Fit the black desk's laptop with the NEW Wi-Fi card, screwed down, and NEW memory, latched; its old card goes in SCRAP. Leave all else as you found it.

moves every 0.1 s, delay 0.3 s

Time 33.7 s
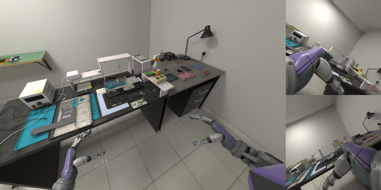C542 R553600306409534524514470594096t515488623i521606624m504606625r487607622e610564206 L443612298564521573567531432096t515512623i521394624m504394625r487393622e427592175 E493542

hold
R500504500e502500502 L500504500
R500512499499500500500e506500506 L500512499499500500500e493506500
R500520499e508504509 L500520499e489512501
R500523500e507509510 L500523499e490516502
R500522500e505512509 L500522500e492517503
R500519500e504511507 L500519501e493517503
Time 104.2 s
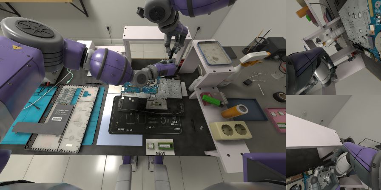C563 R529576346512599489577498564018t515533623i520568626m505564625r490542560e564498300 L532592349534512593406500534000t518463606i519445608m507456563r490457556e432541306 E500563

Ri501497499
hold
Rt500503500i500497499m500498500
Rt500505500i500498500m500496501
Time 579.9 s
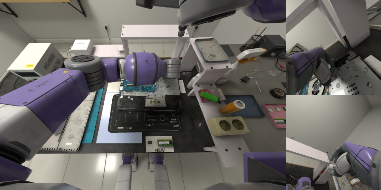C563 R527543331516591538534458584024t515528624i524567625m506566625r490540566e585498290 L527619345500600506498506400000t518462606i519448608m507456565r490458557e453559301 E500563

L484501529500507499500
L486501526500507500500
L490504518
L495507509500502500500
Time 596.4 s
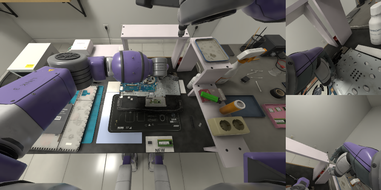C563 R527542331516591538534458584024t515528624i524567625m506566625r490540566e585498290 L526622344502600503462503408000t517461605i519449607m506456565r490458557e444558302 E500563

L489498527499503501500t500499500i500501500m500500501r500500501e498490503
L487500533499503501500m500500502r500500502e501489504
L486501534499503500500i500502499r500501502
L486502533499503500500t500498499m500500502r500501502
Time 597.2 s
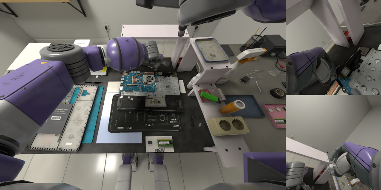C563 R527543331516591538534458584024t515528624i524567625m506566625r490540566e585498290 L519619362500600501457501410000t517461606i519449607m506456566r490459559e444552304 E500563

L499511503499500501500
L500509501
L500507500
L500505499
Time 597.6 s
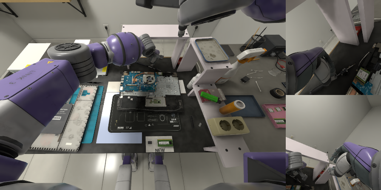C563 R527543331516591538534458584024t515528624i524567625m506566625r490540566e585498290 L515622371499600497454497411000t517461606i519449607m506456567r490459560e449553304 E500563

hold
hold
hold
hold
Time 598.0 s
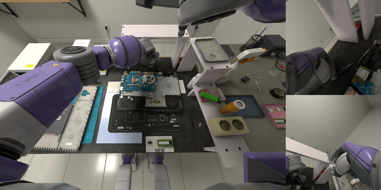C563 R527543331516591538534458584024t515528624i524567625m506566625r490540566e585498290 L515625372499600497454497411000t517461606i519449607m506456568r490459560e450554304 E500563

hold
L500498500t500499499i500500499m500500501r500500501
L500495499t500502500i499496500m500500502r500501503
L500492496502499499500t500506500i499491500m500502504r500501505
L501490492503499499500t501507501i499491501m500502504r500501505e486494502
L502489487502497499500t500505501m500501503e486493502
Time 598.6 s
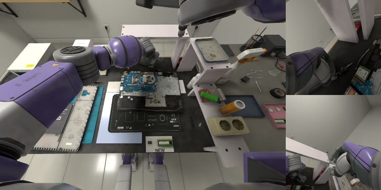C563 R527543331516591538534458584024t515528624i524567625m506566625r490540566e585498290 L515625372499600497454497411000t517461606i519448607m506456568r490459560e450554304 E500563

L506489481502495499500m500499502
L510493475501493499500
L513496471500492500500m500499501
L515498469501491500500m500499501
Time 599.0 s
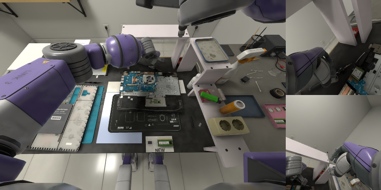C563 R527543331516591538534458584024t515528624i524567625m506566625r490540566e585498290 L516620367500600501457501410004t518467607i518439608m506458572r490460566e445552304 E500563

L518500468501490500500
L517502468500489500500e513506498
L516502471500490500500
L512504479500493500500
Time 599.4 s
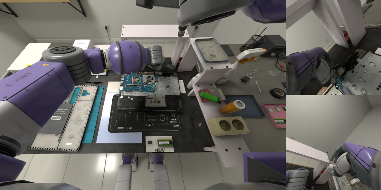C563 R527543331516591538534458584024t515528624i524567625m506566625r490540566e585498290 L522618354501600503469503405005t517468607i518439608m506457574r490460566e443554304 E500563

L507507487500496500500
L502507495
L501506499t500499500
hold
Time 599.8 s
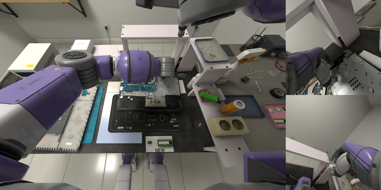C563 R527543331516591538534458584024t515528624i524567625m506566625r490540566e585498290 L528620344501600503482503402005t517468607i518439608m506457574r490460566e449557302 E500563

hold
hold
hold
hold
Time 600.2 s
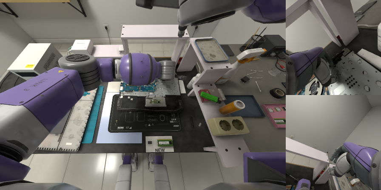C563 R527543331516591538534458584024t515528624i524567625m506566625r490540566e585498290 L528622343501600503482503402004t517467607i518439608m506457574r490460566e450559302 E500563

L500500500500507500500
L500501500500513500500
L499501500501515500500
L499501501501515499500
L500500501500516499500e489491504
L500500500500516500500
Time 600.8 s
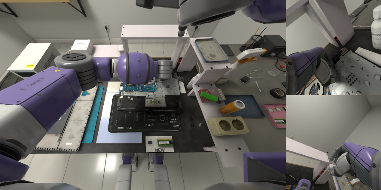C563 R527543331516591538534458584024t515528624i524567625m506566625r490540566e585498290 L528622343501600503470504405004t517467607i518439608m506457574r490460566e448558302 E500563

L500500500501516500500
L500501501501514499500
L500502501500509499500
L500503500
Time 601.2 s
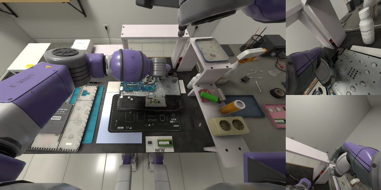C563 R527543331516591538534458584024t515528624i524567625m506566625r490540566e585498290 L528622343502600504451504413004t517467607i518439608m506457574r490460566e443555303 E500563

L500504500
hold
L500503500
hold
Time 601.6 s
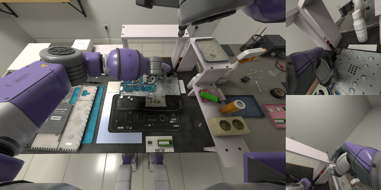C563 R527543331516591538534458584024t515528624i524567625m506566625r490540566e585498290 L528623343504600504439505421004t517467607i518439608m506457574r490460566e441554303 E500563

hold
Lt500496500i500505500
hold
Li501505500
Li501505500
Li500505500
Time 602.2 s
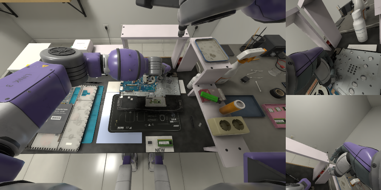C563 R527543331516591538534458584024t515528624i524567625m506566625r490540566e585498290 L528623343504600504439506421001t517465606i518441608m506457574r490460566e441555303 E500563

Lt500499501i500504500
Lt500498500
Lt501501500i500500501
Lt501499499i501502499m500500499r500500499
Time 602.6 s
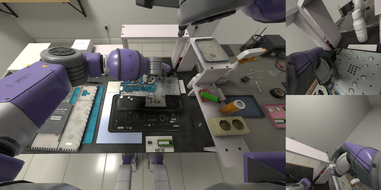C563 R527543331516591538534458584024t515528624i524567625m506566625r490540566e585498290 L528623343504600504439506421000t517462606i519447607m506457574r490460566e441555303 E500563

Lt501498498i501503498m500500497r500500497
Lt500497498i500504498
Lt500497499m500500497r500500497
Lm500500497r500500497
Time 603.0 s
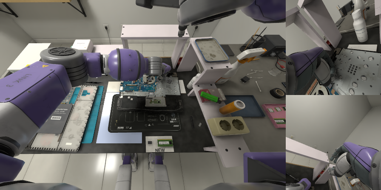C563 R527543331516591538534458584024t515528624i524567625m506566625r490540566e585498290 L528623343504600504439506421000t518462606i520448607m506457573r490460565e441555303 E500563

Lm500500497
Lm500500497r500500497
L499501500
L499499500m500500497r500499498
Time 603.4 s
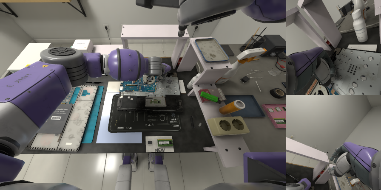C563 R527543331516591538534458584024t515528624i524567625m506566625r490540566e585498290 L528623343504600504439506421000t517463606i519448607m507456569r490460561e441555303 E500563

L499497500
L500495500i501502499m500499498r500499499
L500493500t500498499i500501499m500499500r500499500
L500492500m500500502r500499501
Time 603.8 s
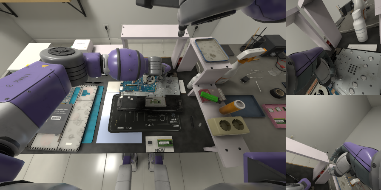C563 R527543331516591538534458584024t515528624i524567625m506566625r490540566e585498290 L528623343504600504439505421000t517463606i519448607m507456566r490459559e441555303 E500563

L498492503500496500500
L495494506500491501500t501498499r500500501
L493496507500489500500
L494498507500489500500
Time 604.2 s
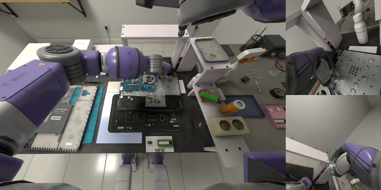C563 R527542331516591538534458584024t515528624i524567625m506566625r490540566e585498290 L528620343504600504440505420000t517463606i519448607m507456566r490458559e440553304 E500563

L496499505500493500500i500502499m500500501r500500501e502498501
L499500502500497500500
hold
hold
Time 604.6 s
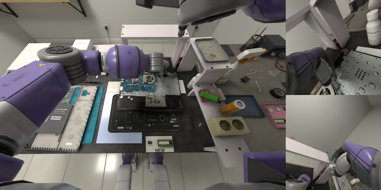C563 R527543331516591538534458584024t515528624i524567625m506566625r490540566e585498290 L525618346503600504453505412000t518462606i519448607m507456567r490458559e441554303 E500563

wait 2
L497500507
L494500515499500501500
L490500524
L488501530499500501500
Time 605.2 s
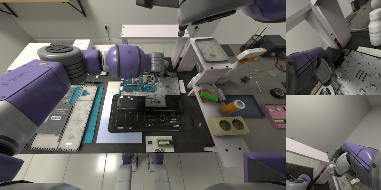C563 R527542331516591538534458584024t515528624i524567625m506566625r490540566e585498290 L525618347503600504454505411000t518462606i519448607m507456568r490458560e441553304 E500563

L486501533498500501500
L487501533
L488502531498500501500e511494502
L490504527498500501500t500498499i500503499e514495502
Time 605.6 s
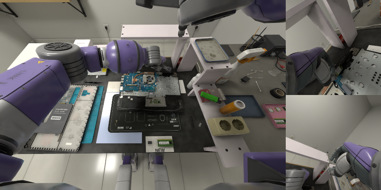C563 R527542331516591538534458584024t515528624i524567625m506566625r490540566e585498290 L521619356501600503454503411000t518462606i519448607m507456568r490458560e442552304 E500563

L493507518498500501500t500497499m500500499r500500499
L497512507498500501500
L500511501498500501500t500497499i500503498m500499498r500500498
L500509500m500499498
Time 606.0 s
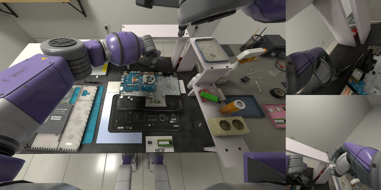C563 R527542331516591538534458584024t515528624i524567625m506566625r490540566e585498290 L516619370500600499454499411000t518462605i519449607m507456568r490458560e447550305 E500563

L500506500r500499498
L500504500
L500502500
Lm500500499
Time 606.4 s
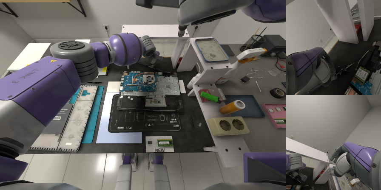C563 R527542331516591538534458584024t515528624i524567625m506566625r490540566e585498290 L515624371498600497454496411000t518461605i519450607m507455566r490458559e450552305 E500563

Lt500499500i500501500m500501500r500501501
Lm500501502r500501502
hold
Lt500501500i500499500r500501503
Lt500504500i499493500m499500505r500501505
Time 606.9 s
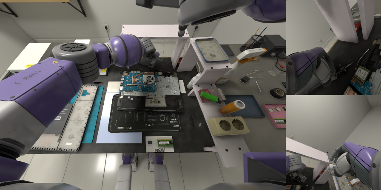C563 R527542331516591538534458584024t515528624i524567625m506566625r490540566e585498290 L515625371498600497454496411000t518461606i519449607m507456565r490458558e451552304 E500563

Lt500506500i499490500r500501506
Li499491500m500500503r500501505
Lm500500502
Lm500500502r500500501
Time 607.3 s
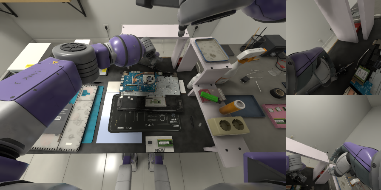C563 R527542331516591538534458584024t515528624i524567625m506566625r490540566e585498290 L515625371498600497454496411000t517463606i519445608m506456569r490459563e451552304 E500563

Lm500500502
Lm500500502
hold
hold
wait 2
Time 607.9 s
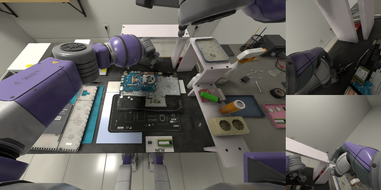C563 R527542331516591538534458584024t515528624i524567625m506566625r490540566e585498290 L515625371498600497454496411005t517467606i518438608m506457574r490460566e451552304 E500563

hold
L500498499501500500500i500501500
L500495498
L500491496502500499500
L501489492503499498500
L502488485502496499500
L505489478501494499500
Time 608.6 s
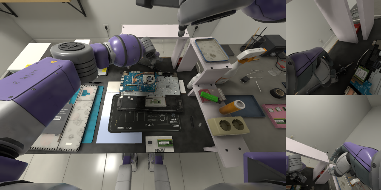C563 R527542331516591538534458584024t515528624i524567625m506566625r490540566e585498290 L515624371498600498454497411005t517467606i518439608m506457574r490460566e450552305 E500563

L506493472501492499500e489498500
L505497465501490500500
L505499462501488500500
L505501461500487500500
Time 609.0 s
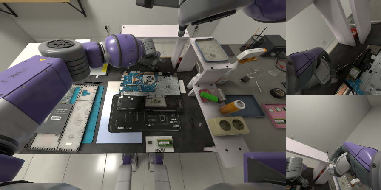C563 R527543331516591538534458584024t515528624i524567625m506566625r490540566e585498290 L516619365501600501459501409004t517467606i518439608m506457574r490460566e443551305 E500563

L505501462500487500500e504507498
L506501463500488500500
L505503470500490500500
L503506480500493501500
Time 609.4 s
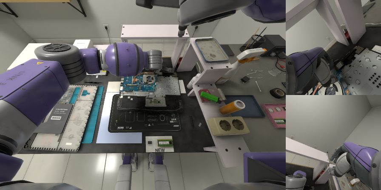C563 R527543331516591538534458584024t515528624i524567625m506566625r490540566e585498290 L518618349501600503475503403004t517467606i518439608m506457574r490460566e440553304 E500563

L501507489
L501507496
L500504500
hold
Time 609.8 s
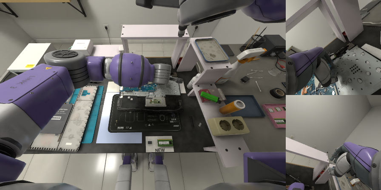C563 R527543331516591538534458584024t515528624i524567625m506566625r490540566e585498290 L520619336500600504490504401004t517467606i518439608m506457574r490460566e443557303 E500563

hold
hold
hold
L499501501501500499500
L498503501
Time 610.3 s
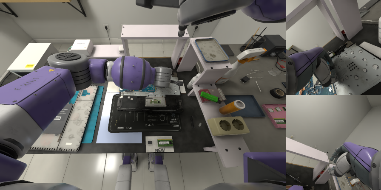C563 R527543331516591538534458584024t515528624i524567625m506566625r490540566e585498290 L520621335500600504491504401004t517467606i518439608m506457574r490460566e443558302 E500563

L498504500501500500500
L500504500
L500503500
L500503499
L499502498
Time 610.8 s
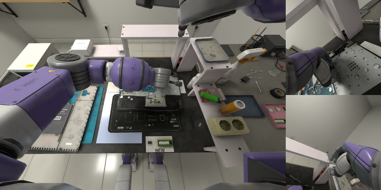C563 R527543331516591538534458584024t515528624i524567625m506566625r490540566e585498290 L520622336501600505491505401004t517467606i518439608m506457574r490460566e443559302 E500563

L499501497
L499500496t500500501
L499501495
L499501495
